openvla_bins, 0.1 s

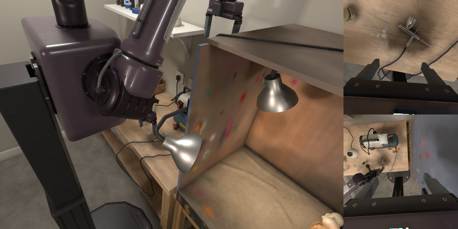R 170 -276 702, -7 80 60, 61 51 -61, 110. L -138 82 1112, -1 84 54, 75 36 -55, 102. Camera 850, 7 -80 -60

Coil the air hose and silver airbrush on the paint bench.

128 128 128 128 128 128 255 144 128 131 132 124 128 249
